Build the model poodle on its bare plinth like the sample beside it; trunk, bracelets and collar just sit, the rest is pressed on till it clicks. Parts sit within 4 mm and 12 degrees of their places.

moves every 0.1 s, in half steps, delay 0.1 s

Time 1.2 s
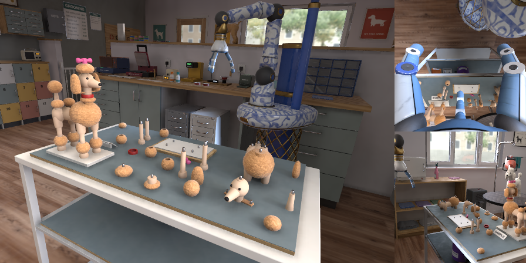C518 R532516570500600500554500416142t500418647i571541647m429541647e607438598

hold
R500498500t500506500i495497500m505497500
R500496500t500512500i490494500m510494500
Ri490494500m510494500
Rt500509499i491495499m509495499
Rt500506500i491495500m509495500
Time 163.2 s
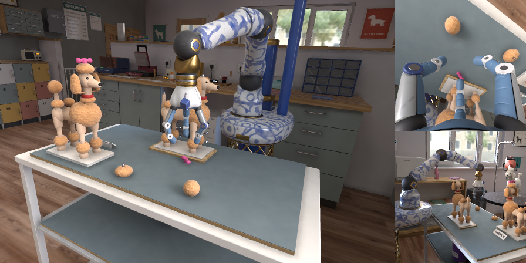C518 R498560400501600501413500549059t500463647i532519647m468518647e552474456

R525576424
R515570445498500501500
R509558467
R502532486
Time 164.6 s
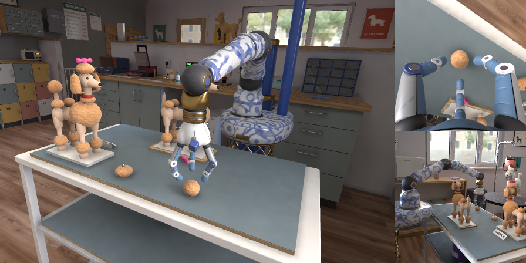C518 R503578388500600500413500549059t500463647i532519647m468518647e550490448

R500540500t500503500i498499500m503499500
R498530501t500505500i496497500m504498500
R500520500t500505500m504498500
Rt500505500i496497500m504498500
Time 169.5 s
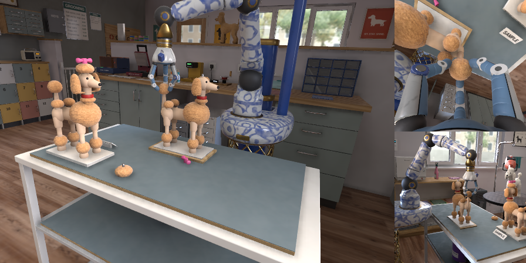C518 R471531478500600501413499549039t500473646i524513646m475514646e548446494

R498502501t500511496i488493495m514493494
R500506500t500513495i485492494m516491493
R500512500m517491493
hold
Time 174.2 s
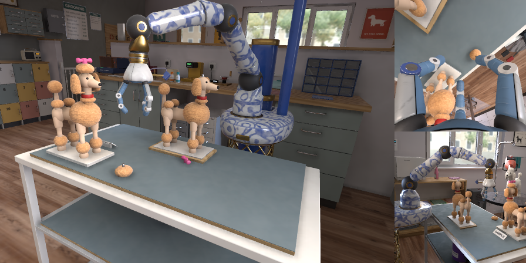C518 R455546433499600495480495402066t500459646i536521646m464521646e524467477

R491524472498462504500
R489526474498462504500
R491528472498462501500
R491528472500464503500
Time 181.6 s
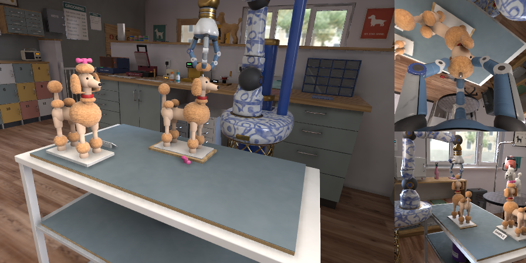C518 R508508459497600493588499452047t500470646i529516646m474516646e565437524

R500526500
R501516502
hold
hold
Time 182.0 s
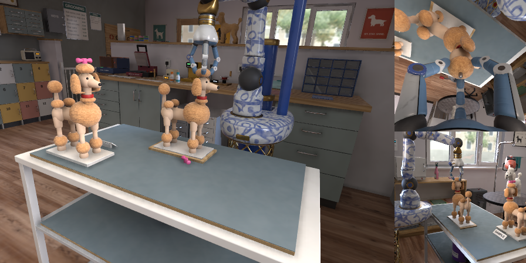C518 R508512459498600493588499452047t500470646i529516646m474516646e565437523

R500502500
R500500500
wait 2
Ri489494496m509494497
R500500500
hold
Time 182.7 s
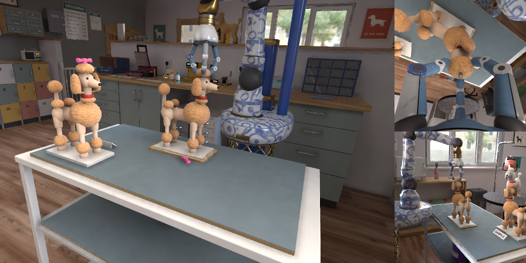C518 R508511459498600493588499452047t500470646i528516646m473515646e565437523

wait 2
Rm509496497
Rt500503499i495497498m505498498
Rt500499500i501500500m500500501
Rm499500500
Rt500498500i501501500m498501500
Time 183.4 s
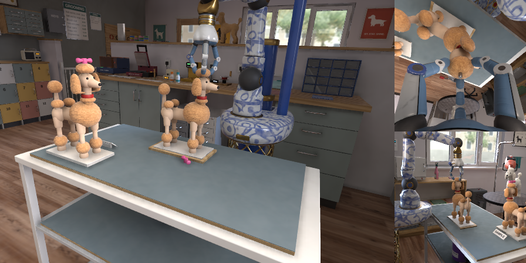C518 R508511459498600493588499452049t500468646i529517646m472516646e565437523

Rt500498500i502501500
Rt500498500m498501500
hold
Ri499500500
R500496500t500499500i499500500m499501500
R500492500i500500501m500501500
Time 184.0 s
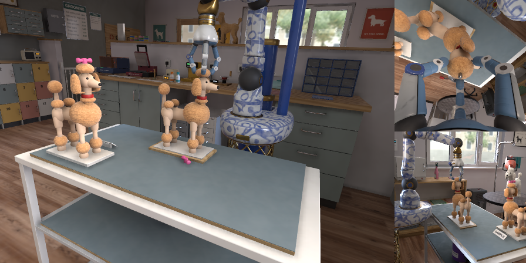C518 R508511459498600493588499452053t500466646i530518646m470517646e565437523

R500492500t500504500i496498500m504498500
hold
Ri495497500
Rt500504500i496497500m504498500
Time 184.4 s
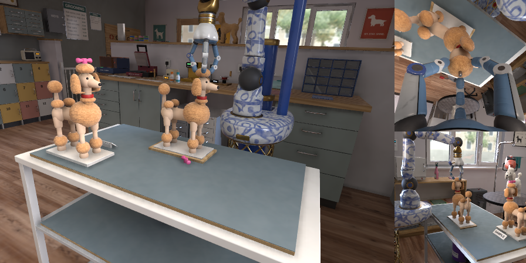C518 R508510459498600493588499452046t500469646i527516647m473516646e565437523

Rt500504500i500499500m501499500
Rt500503499i495497498m505497498
Rt500504498i492496497m507496497
Rt500505498i491495497m508495497
R500504500m507496498
R500510500t500506499
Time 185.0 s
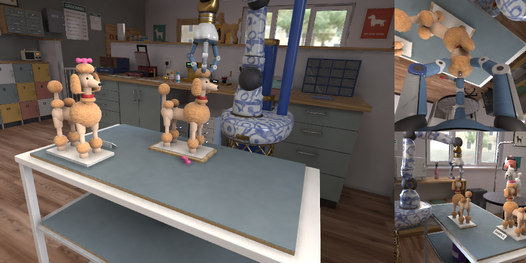C518 R508510459498600493588499452044t500470646i526515646m474514646e565437523

R500514500i493496498
R500518500
R500520500
hold
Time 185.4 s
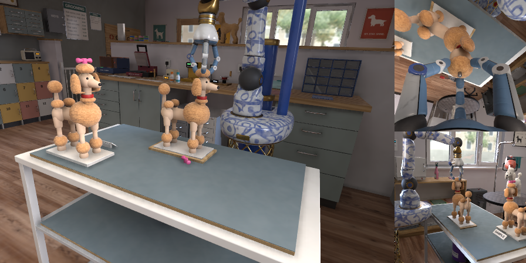C518 R508511459497600493588499452044t500471646i526515646m474515646e565437523

hold
R500504500t500504499i495497499m505497499
R501494502t500501500i498499500m502499500
Rt500499500i501500500m499500500
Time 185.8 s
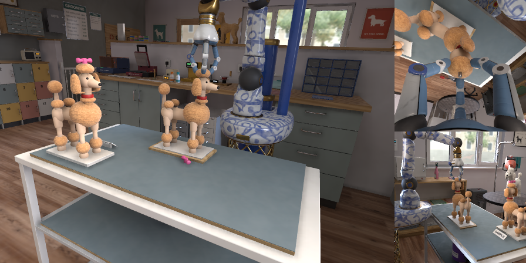C518 R508511459498600493588499452044t500471646i526516646m474515646e565437524

Rt500498500i501501500m499501500
R500498500t500498500i502501500m498501500
Rt500497500i503502500m498502500
Rt500494500i506503500m495503500
Rt500493500i506503500m495503500
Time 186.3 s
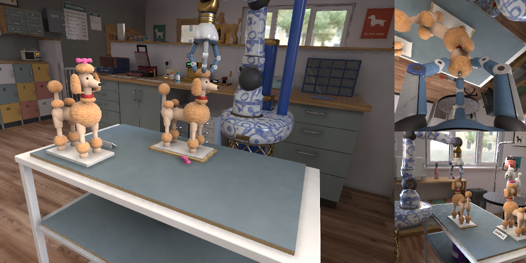C518 R508510460498600493588499452050t500467646i528517646m472516646e565437524

Rm495503500
hold
R500496500
R500480500t500499500i501500500
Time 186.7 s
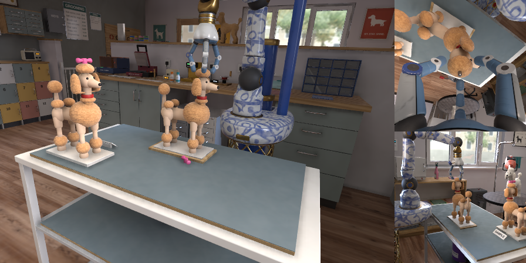C518 R508510460498600493588499452062t500461646i533520646m466519646e565437524

R502460499500502500500t500502500i498498500m502499500
R516452489502514499500t500508500i493496500m507496500
R534456476502526499500t500511500i490494500m510494500
R545468466503532498500t500511500i490494500m510494500
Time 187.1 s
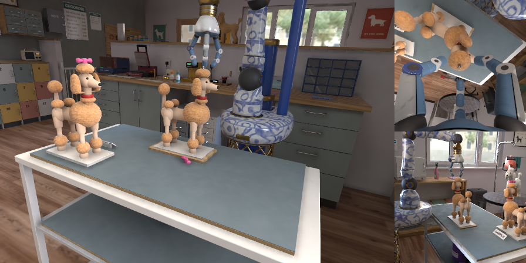C518 R511502458498600494584499446054t500465646i530517646m469518646e566437524

R549480458502536496500t500502499i497498499m503498499
R546494451504538495500t500506498i492495497m508495497
R542506449504538495500t500503500i498499500m502499500
R537522448503538498500t500504500i495497499m505497499
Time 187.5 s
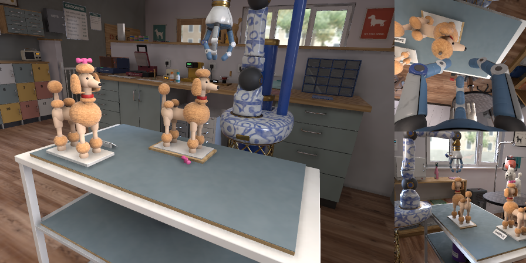C518 R521499449499600497567499426036t500473645i522512645m478513645e564437520

R529534448503538498500t500507498i491495497m509495497
R520544452503538498500t500499501i501501501m499501501
R509552457503538498500t500503499i496498499m504498499
R501558463503538498500t500496502i505503503m495503503
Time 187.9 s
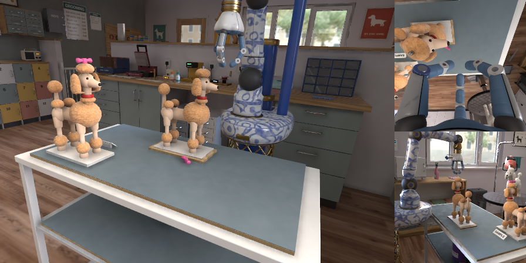C518 R526507438499600501544501410026t500478645i517510645m482510644e560439511

R494560467502538499500t500498501
R489562474502536499500
R486564480503536500500
R484564484504538499500
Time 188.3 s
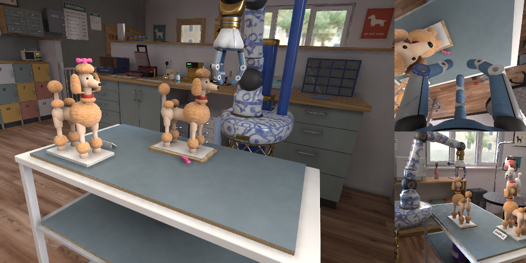C518 R525520432501600503518503402033t500475646i521512647m479512647e556441503

R479564488503538500500
R474564491504538502500
R474564494504538502500
R473564497504538502500
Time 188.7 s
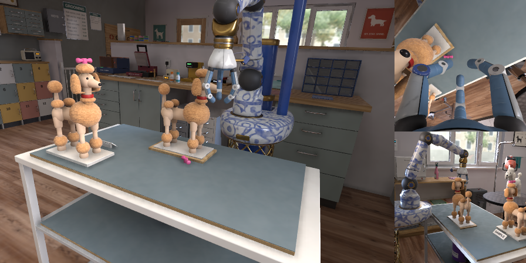C518 R521534430502600507490507401033t500475646i521512647m479512647e552444495

R471564501504538502500
R469562505504536502500
R467560506504536502500
R469560507504538502500
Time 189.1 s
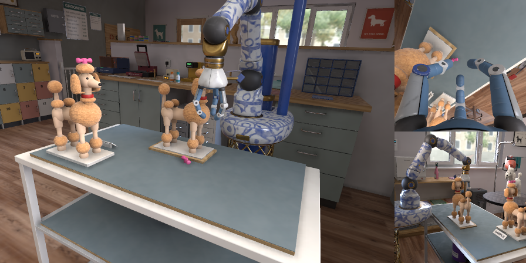C518 R514547430503599510463510407033t500475646i521512647m479512647e547448487

R467560508505538504500
R466558511505538504500
R463556514505538504500
R463556516505536504500
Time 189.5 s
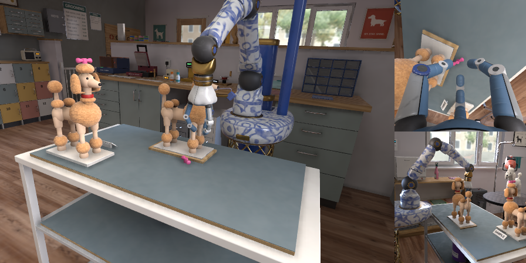C518 R507560432504599513439513422033t500475646i521512647m479512647e543454480

R464556518505536504500
R464556518505538504500
R464554518506536505500
R468542517503530505500
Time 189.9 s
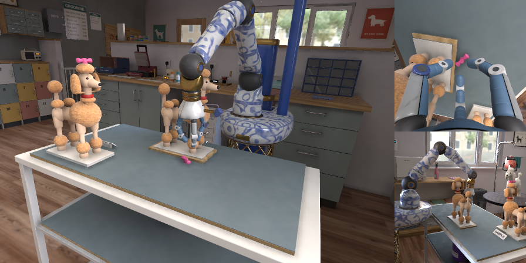C518 R499572436505599516420514442033t500475646i521512647m479512647e538461474

R478532513502522503500
R487516509502512503500
R497506502501504502500
hold
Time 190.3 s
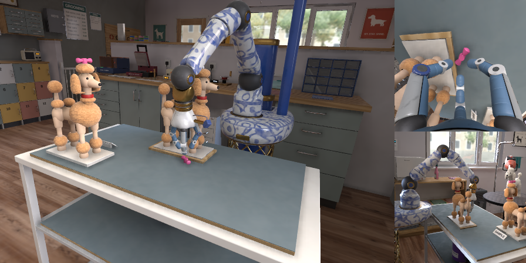C518 R495578439505598518412513454033t500475646i521512647m479512647e536463472

hold
hold
R499514498
R500530497
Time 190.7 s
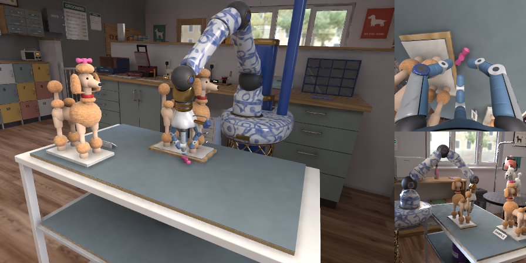C518 R495579439505598517412513454033t500475646i521512647m479512647e535464472

R500540497
R502538499t500502500i497498500m502499500
R500530500t500505500i495497500m504498500
R500520500
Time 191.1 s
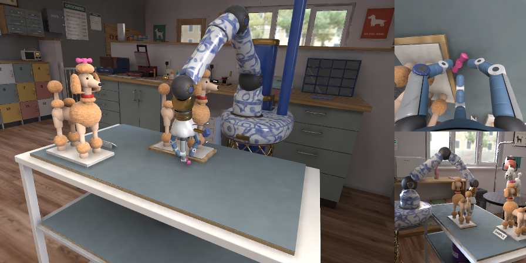C518 R496587438505598518412513454029t500477646i519511647m480512647e533468469

R500510500t500505500i495497500m504497500
Rt500505500i495497500m504497500
R500500500500502500500i495497500m504497500
Rt500499500i495497500m505497500
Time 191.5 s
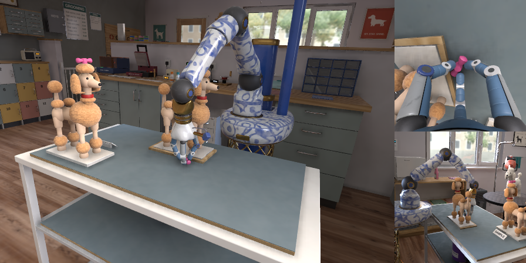C518 R496588438505598517412513454019t500482647i514508647m484509647e533468468

Ri495497500m505497500
Ri495496499m505497499
Ri494496499m505497499
Ri495496500m505497500
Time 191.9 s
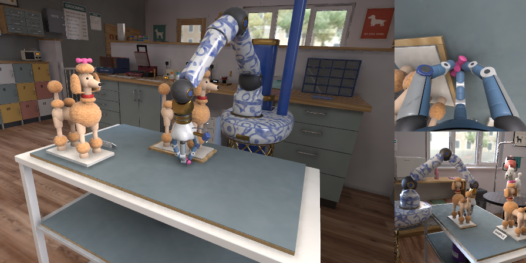C518 R496588438505598517412513455013t500480647i509505647m490506647e533469468

Ri495497500m504497500
Rt500502499i498498498m501499499
R501496502t500506498i494496495m505497496
R501480502500498500500t500508496i491495493m508495494
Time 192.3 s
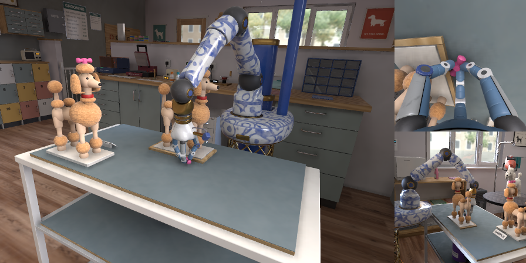C518 R496588438505598517412513455010t500480647i507504647m491505647e533468469

R504462499500496500500t500508497
R514448492497484500500i493495495m507496496
R526440484496470498500i493495496
R529438482496464498500i494495496m506495496
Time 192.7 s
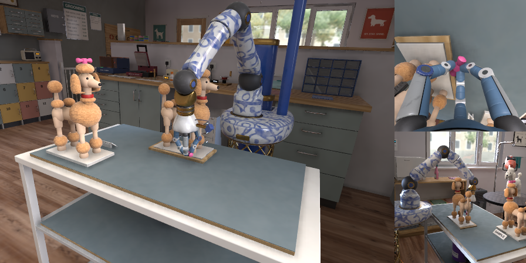C518 R498578437504599516418512444007t500481646i505504646m493505646e537462473

R532438483496464498500
R533436484496464498500
R533436484494464499500
R532436487497464500500m504495497
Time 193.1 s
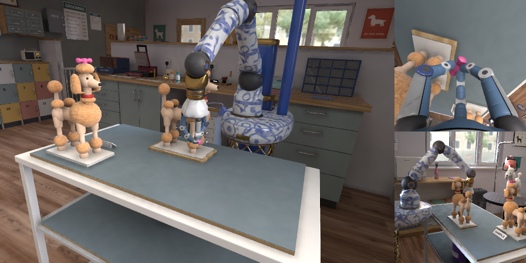C518 R505565433501599513436511424007t500481647i505504646m493505645e543455479

R531436488497464500500
R532438490497462500500
R531436493497462500500
R533436494497464500500i495494497m503494497
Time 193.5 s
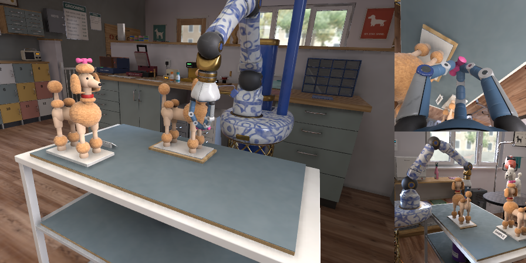C518 R512551431497599510459508409007t500481647i505504646m493505645e548449487

R533436494499464498500
R532436497499464498500
R529436499498464501500
R531434503498464501500
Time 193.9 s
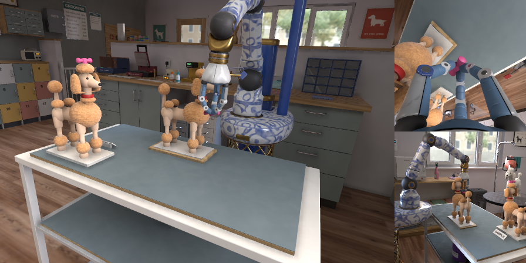C518 R518537430495600508484507402007t500480647i505503646m492505645e553444494

R529434504498464501500
R529434507498464501500
R526434509500464503500i497495497
R524432513501462502500
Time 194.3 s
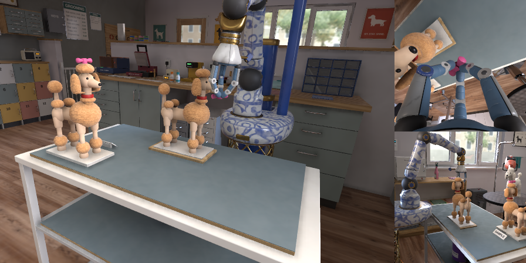C518 R524523431492600504511505401007t500480647i505503646m492504645e558441503

R521434517501462502500
R518434522501464502500
R514436527500464503500
R504440534501464504500
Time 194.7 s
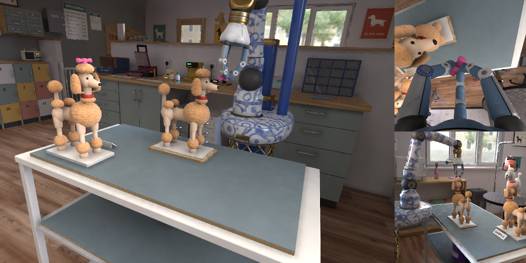C518 R528509435489599502537506407007t500480647i505503646m493504645e562438511

R495444542502464503500
R484450547502464503500
R474460550502464503500t500508496m503494498
R463472552502464503500
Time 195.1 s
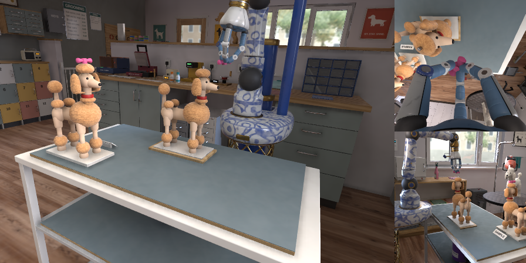C518 R525498445486599499560507421007t500480647i505503646m492504645e566437521

R456482553503464505500
R449492550503464505500
R449498545503464505500
R455502536503470505500
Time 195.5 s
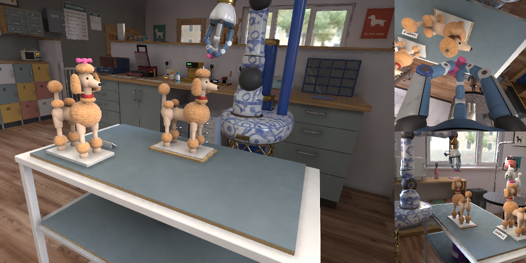C518 R515496455484599497579511440007t500480646i505503646m492504646e568437527

R465502527501478504500t500508497i498495498
R481502515502488503500
R493500505501496502500
R500500500
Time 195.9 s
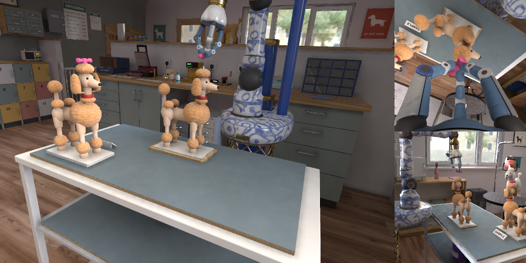C518 R510497459483598496585513448007t500480646i505503646m492504646e568437528

hold
hold
hold
R501516502497490502500
R504528502493482505500
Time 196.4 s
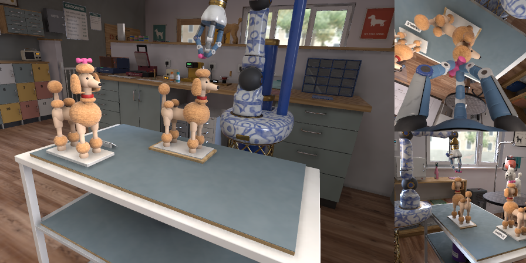C518 R510497459482598495585513449007t500480646i505503646m492504646e569437529

R504524502495486503500
R501516502
R499520498
R500524500
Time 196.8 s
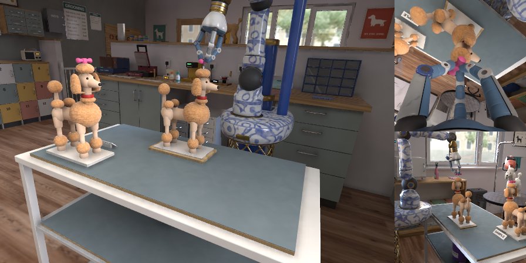C518 R511502459481598491589513456007t500480646i505503646m492504646e570438531

R500516500
hold
hold
R500506500499500498500
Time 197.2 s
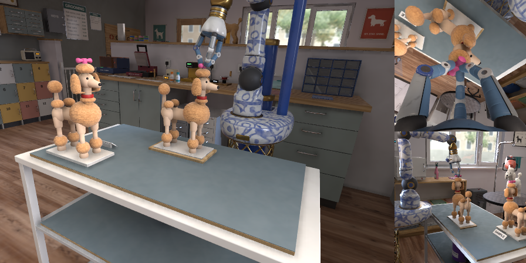C518 R511505459481598491589513456007t500480646i505503646m492504646e570438531

R500512500
R500512500
hold
hold
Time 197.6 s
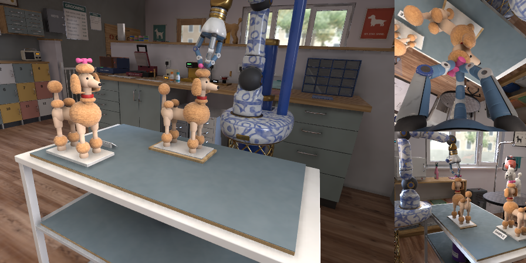C518 R511506459481598490589512455007t500480646i505503646m492504646e570438531

hold
R500502500t500504498i500498499m502497498
R500498500t500499500i499500500m501500500
Ri501500500m499500500
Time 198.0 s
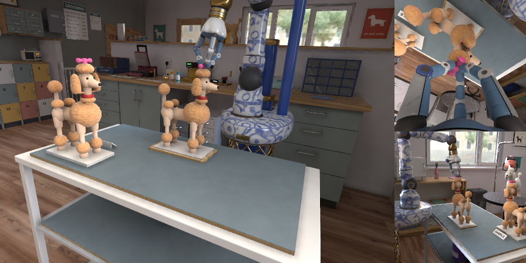C518 R511505459482598491589512455008t500479647i505503646m492504646e570438531

Rt500499500i501501500m498501500
Rt500498500i502501500m497501500
Rt500497500i503501500m497501500
Rt500492499i514507500m488507500
R500496500t500494500i515508501m489507501
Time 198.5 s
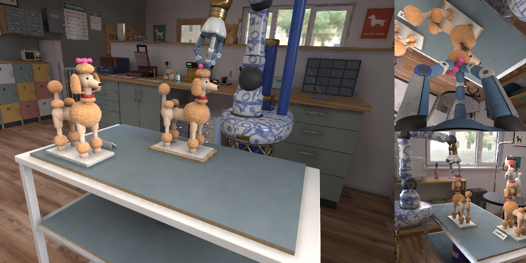C518 R511505459482598491589512455014t500476647i507505646m489506646e570438531

R500478500t500497500
R506456501i507504501m495503501
R526438509t500495500i508505500m492504500
R552434515t500491500i510506500m490505500
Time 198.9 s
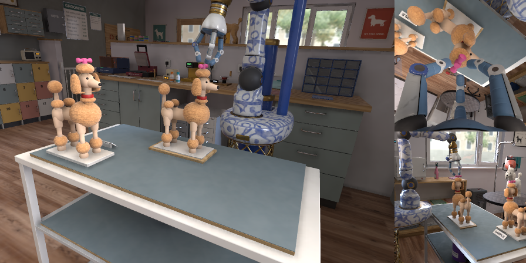C518 R512499459482598491589512455036t500471647i521512647m479512647e571438533

R576448522t500493500
R593470525t500498500m495503500
R602488527i502501500
R599500526
